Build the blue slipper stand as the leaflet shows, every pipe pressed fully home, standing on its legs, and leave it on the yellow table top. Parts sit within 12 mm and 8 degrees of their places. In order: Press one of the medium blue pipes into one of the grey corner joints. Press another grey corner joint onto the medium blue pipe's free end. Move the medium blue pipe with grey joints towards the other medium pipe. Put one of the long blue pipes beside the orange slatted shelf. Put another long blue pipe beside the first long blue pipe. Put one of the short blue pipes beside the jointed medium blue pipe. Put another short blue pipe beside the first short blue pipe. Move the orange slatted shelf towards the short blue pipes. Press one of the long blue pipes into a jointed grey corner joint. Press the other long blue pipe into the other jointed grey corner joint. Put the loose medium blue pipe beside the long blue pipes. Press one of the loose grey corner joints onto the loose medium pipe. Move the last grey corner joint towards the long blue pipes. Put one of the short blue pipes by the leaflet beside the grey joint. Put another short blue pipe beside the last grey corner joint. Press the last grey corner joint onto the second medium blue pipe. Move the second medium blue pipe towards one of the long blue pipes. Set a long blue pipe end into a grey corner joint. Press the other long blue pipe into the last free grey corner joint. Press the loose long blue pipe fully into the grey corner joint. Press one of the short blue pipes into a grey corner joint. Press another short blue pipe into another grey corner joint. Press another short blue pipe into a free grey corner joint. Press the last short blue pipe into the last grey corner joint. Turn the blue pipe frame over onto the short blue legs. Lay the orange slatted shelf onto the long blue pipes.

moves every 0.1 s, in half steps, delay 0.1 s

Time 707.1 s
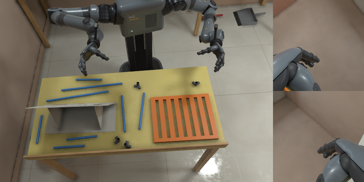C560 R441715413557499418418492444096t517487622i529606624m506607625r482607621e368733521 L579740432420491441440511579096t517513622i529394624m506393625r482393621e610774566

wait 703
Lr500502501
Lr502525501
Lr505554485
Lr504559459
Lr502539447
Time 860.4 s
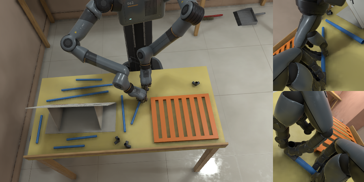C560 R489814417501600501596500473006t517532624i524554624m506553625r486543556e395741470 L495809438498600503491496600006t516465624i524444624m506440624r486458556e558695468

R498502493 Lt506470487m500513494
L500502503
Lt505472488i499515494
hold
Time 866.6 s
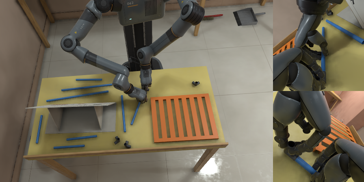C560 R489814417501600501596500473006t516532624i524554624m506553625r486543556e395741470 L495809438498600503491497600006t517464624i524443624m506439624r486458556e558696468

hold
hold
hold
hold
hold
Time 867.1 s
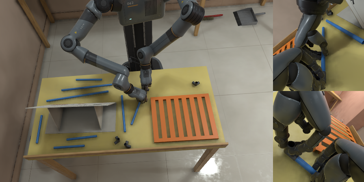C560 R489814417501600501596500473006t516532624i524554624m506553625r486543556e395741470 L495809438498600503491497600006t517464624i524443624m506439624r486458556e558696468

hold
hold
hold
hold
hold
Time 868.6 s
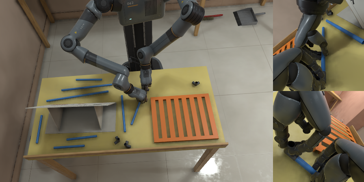C560 R489814417501600501596500473006t516532624i524554624m506553625r486543556e395741470 L495809438498600503491497600006t517464624i524443624m506439624r486458556e558696468

hold
hold
hold
hold
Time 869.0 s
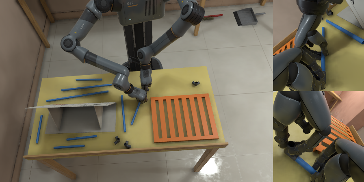C560 R489814417501600501596500473006t516532624i524554624m506553625r486543556e395741470 L495809438498600503491497600006t517464624i524443624m506439624r486458556e558696468

hold
Rt503530489i499484493m500487494 Lt504476490i499513495m500515492
Rt501514496i499493497m500494497 Lt502489496i500506498m500507497
Rt500499500i500501500m500500499 Lt500501500i500499500m500500501
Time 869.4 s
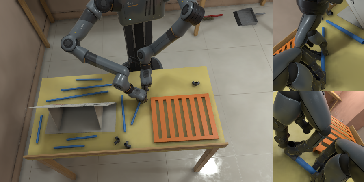C560 R489814416501600501596500473006t516531624i524554624m506553625r486543556e395741470 L495809438498600503491497600007t516464624i524443624m506439624r486458556e558696468

Rm500501500 Lm500499500
Rt500499500i500502500m500502500 Lt500501500i500499500m500498500
Rt500499500i500502500m500502500 Lt500502500i500499500m500498500
Rt500497500i500504500m500504500 Lt500504500i500497500m500497500
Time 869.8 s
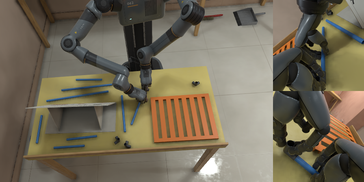C560 R489814416500600501596500473011t517529625i524557625m506556625r486543556e395741470 L495809438498600503491496600011t516466624i525440624m506436625r486458556e558696468

Rt500493499i501510500m500513500r500498504 Lt501511500i501490500m500491500r500501504
Rt500489499i501514500m500516500r500497506 Lt501512500i501485500m500488500r500503506
Rt500493499r500498507 Li501491500m500493500r500502508
Rt500498500r500499506 Lm500499500
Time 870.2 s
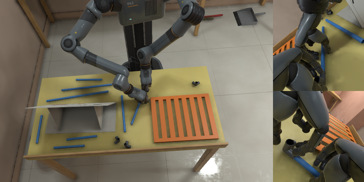C560 R489814416500600501596500473034t517520624i526570625m506571625r487540562e395741470 L496809438498600504491496600035t517478624i526427625m506425625r487460562e558696467

Rr500500504 Lr500500504
Rr500500503 Lm500502500
R500494500 L500494500r500500502
R500488500 L500486500
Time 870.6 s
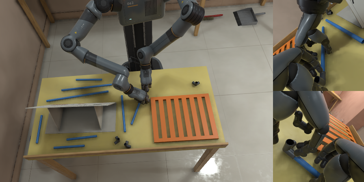C560 R489814416500600501596500473035t517521624i526572625m506573625r487540566e395741470 L495809438498600504491496600035t517479624i526428624m506427625r487460566e558695468

R500474500 L500472500500502500500
R499460501 L503458500
R499450501498500496500 L509446502500506500500e516452515
R499450501497500489500 L517442502500512500500e527444521
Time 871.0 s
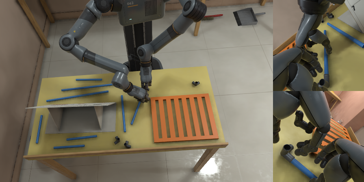C560 R488806416502600500596498473035t517521624i526572625m506573625r487540567e393737470 L496800438498600504494496600035t517479624i526428624m506428625r487460567e561688470

R497456500495500482500 L528442501500520500500e541444529
R496464502493500475500e473480521 L540446501500528500500e557448535
R496470502493500469500 L547450502500534500500e565452542
R496474502491500468500 L550452501500536500500
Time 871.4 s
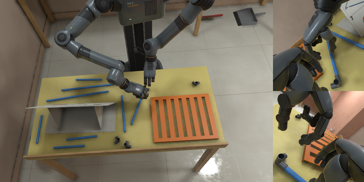C560 R489797416519598495594480474035t517521624i526572625m506573625r487540567e387733474 L504788438498600503513497599035t517479624i526428624m506428625r487460567e572677477

R494478500493502469500 L550452501500536500500
R494480500493502472500 L550452501500536500500e570474557
R497486500495500479500 L550454501499536499500e566476559
R497492500497500489500 L550454501499536499500e547468561
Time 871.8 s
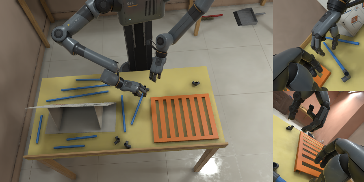C560 R488793416538592490588460475035t517521624i526572625m506573625r487540567e383733480 L515778439500600503540498592035t517479624i526428624m506428625r487460567e587671489

R499496499498500493500 L550452501500536500500e529458561
R500498500 L550452501501536499500e512452559
R499500501500500500500 L543458500501530499500e503458548
L530468500500522500500e501472535
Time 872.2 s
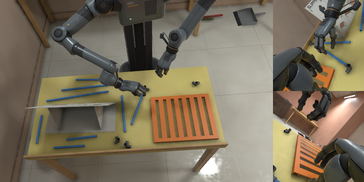C560 R488793416541590489587457475035t517521624i526572625m506573625r487540567e383734481 L525768439501600502562498578035t517479624i526428624m506428625r487460567e592662502

L525476499500518500500e500480527
L524478497501516499500e494478524
L522480496500514497500e490476520
L520484499499514499500e492482515
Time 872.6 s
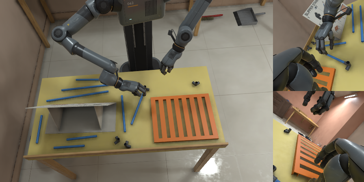C560 R488792416541591489587458475035t517521624i526572625m506573625r487540567e383734481 L530763439501600502571498570035t517479624i526428624m506428625r487460567e591658507

R500500500 L513488504499512499500e511500512
L512490505501512499500e539526513
L516490503501512499500e552542517
L520490502500512500500
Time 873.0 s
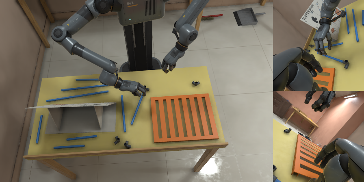C560 R488793416541591489587458475035t517521624i526572625m506573625r487540567e383734481 L533761439501600502577498563035t517479624i526428624m506428625r487460567e598662510

L521492500499514499500
L531498501500522497500
L543508500501532499500
L551526500501536501500
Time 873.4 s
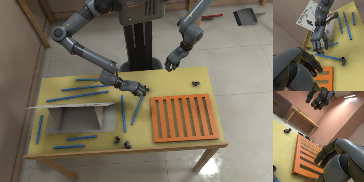C560 R488792416541591489587458475035t517521624i526572625m506573625r487540567e383734481 L539760439502600501587498550035t517479624i526428624m506428625r487460567e607672514

L552540501499536501500
L550546501500536500500
L548546500500536500500
L548546500500538500500e506532481
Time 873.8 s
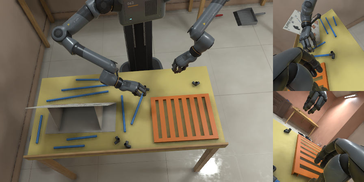C560 R488792416541591489587458475035t517521624i526572625m506573625r487540567e383734481 L550769440501600501597499525035t517479624i526428624m506428625r487460567e612683512

L550546501500538500500
L550548501499536499500
L550548501499536499500
L550546501500536500500
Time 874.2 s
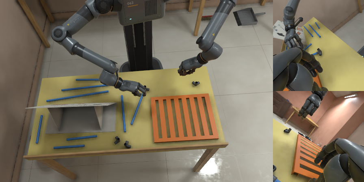C560 R488793416541591489587458475035t517521624i526572625m506573625r487540567e383734481 L561780440501600500600499497035t517479624i526428624m506428625r487460567e613690508

L550546501500536500500
L548546500500536500500e491526474
L548546500500536500500
L543540500499532499500
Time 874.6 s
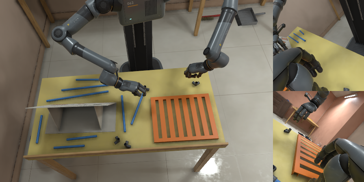C560 R488793416541591489587458475035t517521624i526572625m506573625r487540567e383734481 L572789440500600500596500470035t517479624i526428624m506428625r487460567e611697502

L538534502499526499500
L527524503501518499500
L516514501501512499500
L506506500
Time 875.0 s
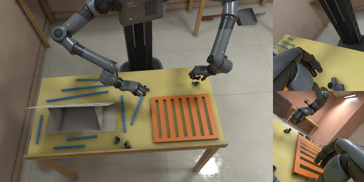C560 R488792416541591489587458475035t517521624i526572625m506573625r487540567e383734481 L578795440500600500590500456035t517479624i526428624m506428625r487460567e610701499

hold
hold
hold
hold
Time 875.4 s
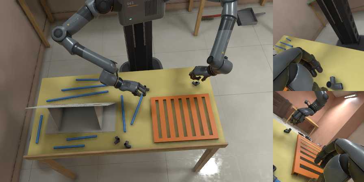C560 R488793416541591489587458475035t517521624i526572625m506573625r487540567e383734481 L578795440500600500590500456035t517479624i526428624m506428625r487460567e610701499

hold
hold
hold
hold
hold
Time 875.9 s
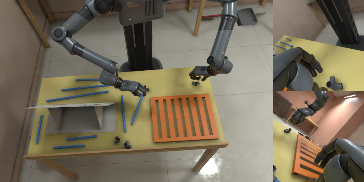C560 R488793416541591489587458475035t517521624i526572625m506573625r487540567e383734481 L578795440500600500590500456035t517479624i526428624m506428625r487460567e610701499

hold
hold
hold
hold
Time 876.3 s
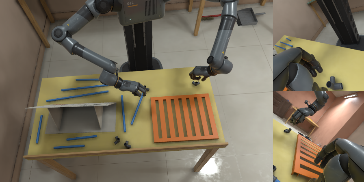C560 R488793416541591489587458475035t517521624i526572625m506573625r487540567e383734481 L578795440500600500590500456035t517479624i526428624m506428625r487460567e610701499

hold
hold
hold
L500506500
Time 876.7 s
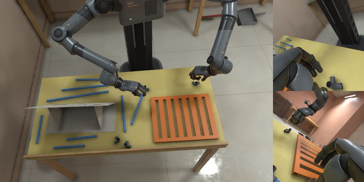C560 R488793416541591489587458475035t517521624i526572625m506573625r487540567e383734481 L578795440500600500590500456035t517479624i526428624m506428625r487460567e610701499

L500514500
L499522501
L499528501
L499532501500502500500
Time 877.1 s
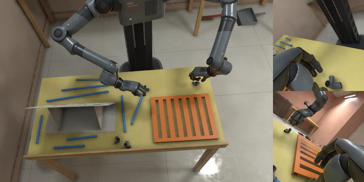C560 R488793416541591489587458475035t517521624i526572625m506573625r487540567e383734481 L578799440500600500590500456035t517479624i526428624m506428625r487460567e610704498

L499532501e492512488
L500528500
L500522497
L500516500
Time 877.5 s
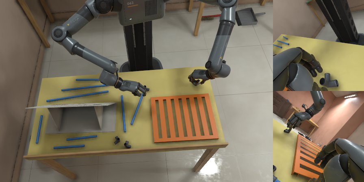C560 R488793416541591489587458475035t517521624i526572625m506573625r487540567e383734481 L578805440500600500589500455035t517479624i526428624m506428625r487460567e608707496

L500508500
L499504501
hold
hold
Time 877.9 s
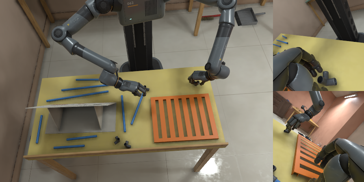C560 R488793416541591489587458475035t517521624i526572625m506573625r487540567e383734481 L577807440500600500589500455035t517479624i526428624m506428625r487460567e608707496

Lt500496500i500502500m500504500
Lt500494500i500504500m500506500
Li500504500m500506500
Lt500495500i500504500m500506500
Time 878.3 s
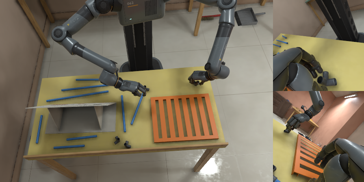C560 R488793416541591489587458475035t517521624i526572625m506573625r487540567e383734481 L577807440500600500589500455026t517474624i526431624m506433625r487460567e608707496

Lt500495500i500504500m500506500
Lt500495499i500504500m500506499
Lt500495499i500504500m500506499
Lt500496500i500504500m500506500
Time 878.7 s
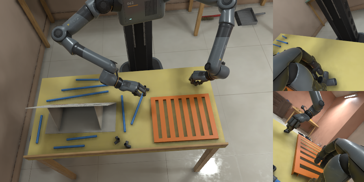C560 R488793416541591489587458475035t517521624i526572625m506573625r487540567e383734481 L577807440500600500589500455014t517468623i525436624m506440624r487460567e608707496

Li500504500
Lt500502500i500505500m500499500
Li500505500
Lt500495499i500501500m500503499
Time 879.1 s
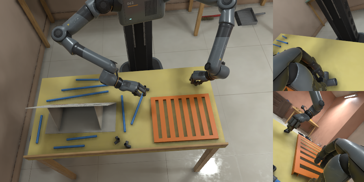C560 R488793416541591489587458475035t517521624i526572625m506573625r487540567e383734481 L577807440500600500589500455012t517470624i525440625m506441625r487460567e608707496

Lt501486497i500502499m500508498r500500498
Lt501485496i500503498r500500497
Lt501489497m500505498
Lt501489497i499506498m500506497r500500497
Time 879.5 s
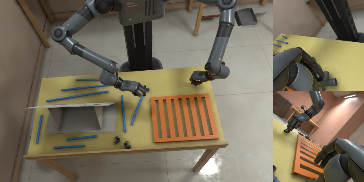C560 R488793416541591489587458475035t517521624i526572625m506573625r487540567e383734481 L577807440500600500589500455008t517466623i525439625m506444625r487460564e608707496

Lt501488496i499508497m500507496r500500497
Lt501487496r500500497
Lr500500497
Lt501486495m500506497r500500497
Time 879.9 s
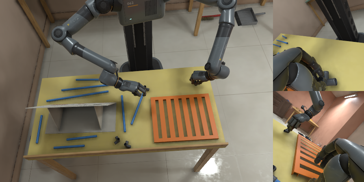C560 R488793416541591489587458475035t517521624i526572625m506573625r487540567e383734481 L577807440500600500589500455007t517466623i525440624m506444624r487460561e608707496

Lt501485495
Lr500499498
Lt502485495m500507497
Li499508498r500499499
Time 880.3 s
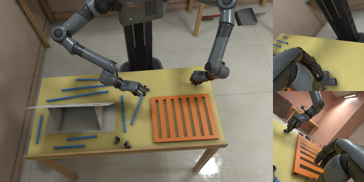C560 R488793416541591489587458475035t517521624i526572625m506573625r487540567e383734481 L577807440500600500589500455007t517466623i525439624m506444624r487459558e608707496

Lt502484495r500499499
Lm500508496r500499499
Li499509497r500499499
Lt502484494r500499499
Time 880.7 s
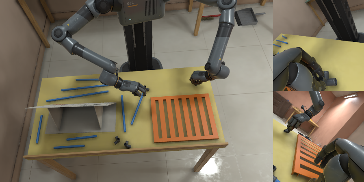C560 R488793416541591489587458475035t517521624i526572625m506573625r487540567e383734481 L577807440500600500589500455007t517465623i525439625m506444624r487458557e608707496

hold
Lt502483494i499510497m500509496
hold
hold
hold
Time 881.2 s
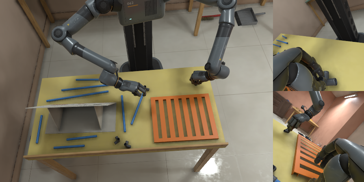C560 R488793416541591489587458475035t517521624i526572625m506573625r487540567e383734481 L577807440500600500589500455007t517465623i525439625m506444624r486457556e608707496

hold
hold
hold
hold
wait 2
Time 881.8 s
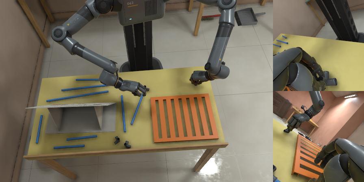C560 R488793416541591489587458475035t517521624i526572625m506573625r487540567e383734481 L577807440500600500589500455007t517465623i525439625m506444624r486457556e608707496

hold
hold
hold
hold
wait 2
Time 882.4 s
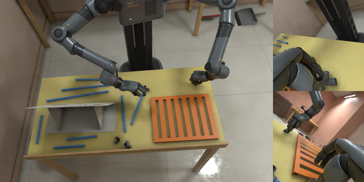C560 R488793416541591489587458475035t517521624i526572625m506573625r487540567e383734481 L577807440500600500589500455007t517465623i525439625m506444624r486457556e608707496

hold
hold
hold
hold
hold
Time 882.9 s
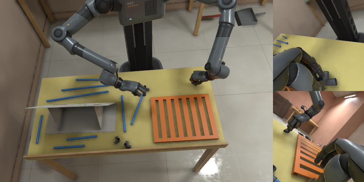C560 R488793416541591489587458475035t517521624i526572625m506573625r487540567e383734481 L577807440500600500589500455007t517465623i525439625m506444624r486457556e608707496

hold
hold
hold
Li499511496m500509495
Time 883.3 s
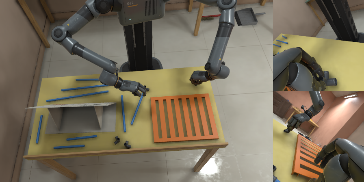C560 R488793416541591489587458475035t517521624i526572625m506573625r487540567e383734481 L577807440500600500589500455007t517465623i525439625m506444624r486457556e608707496

hold
hold
hold
hold
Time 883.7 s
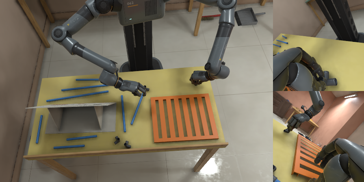C560 R488793416541591489587458475035t517521624i526572625m506573625r487540567e383734481 L577807440500600500589500455007t517465623i525440625m506444624r486457556e608707496

hold
hold
hold
hold
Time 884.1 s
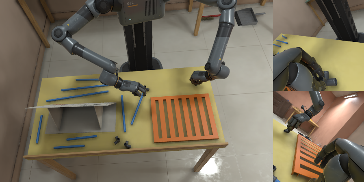C560 R488793416541591489587458475035t517521624i526572625m506573625r487540567e383734481 L577807440500600500589500455007t517465623i525440625m506445624r486457556e608707496

hold
hold
hold
hold
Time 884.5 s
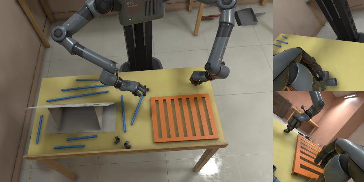C560 R488793416541591489587458475035t517521624i526572625m506573625r487540567e383734481 L577807440500600500589500455007t517465623i525440625m506445624r486457556e608707496

hold
Rt500502500m500499500
R497496503501496499500t500503499i500499500 L500492500
R495492506500492497500t500509499i500496500m500496499r500500499 L501482501
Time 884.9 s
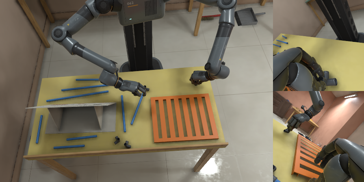C560 R488792416541590490587457476033t517522624i526572625m506572625r487540567e383734481 L577807440500600500589500455007t517465623i525440625m506444624r486457556e608707496

R488486511500484494500t500502500i500499500m500499500r500501500 L501468501
R483480517502478491500t500506499i500497500m500496499r500500499 L499454504500500503500
R479474521502472489500t500497500i500500501m500499500r500500501 L497444516503500508500e511472521
R477470523501468487500i500499500e503518508 L495446530506500514500e514474526
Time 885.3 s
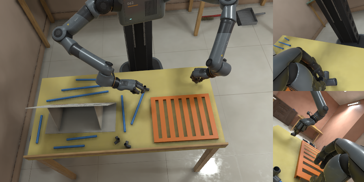C560 R485788420548588497587452489025t517528623i526569625m506569624r487540566e382738484 L577798442498600501589502455007t517465623i525440625m506444624r486457556e610702499

R477468523501466484500i500501500e506516503 L494454543511500521500e517486532
R477468523502466486500m500501500 L493464553516500527500e517498532
R477470523502464486500 L493478556517500532500
R477470523502464486500 L494488548516500533500
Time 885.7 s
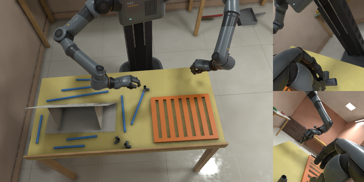C560 R480781425556582510582443510029t517524623i526570625m506570624r487540567e383741484 L575789453479597510587523456007t517465623i525440625m506444624r486457556e614701506

R477470523502466486500 L497498543518500534500e511536512
R477470523501466487500 L498504538518500534500e509546511
R479474524502464489500 L496506534516500530500e508546512
R479478524502464491500e513504485 L496504529513500525500e506542511
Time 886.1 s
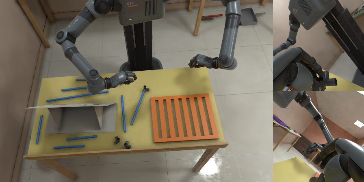C560 R476775431560576526570435529029t517524623i526570625m506570624r487540567e386743482 L573789462457588521578548461007t517465623i525440625m506445624r486457556e616709509

R479482524501464496500e518498473 L498504520509500516500e503532508
R480488525500462500500 L499504513506500511500e500524503
R480490525500462503500
R480492525500462503500 L499500501
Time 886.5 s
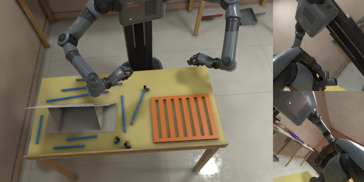C560 R471771437552575541559434547029t517524623i526570625m506570624r487540567e389743477 L573789465449582525574557463007t517465623i525440625m506445624r486457556e617714511

R480492525499462501500
R480492525499462501500
R480490525499464504500
R482490527497464503500
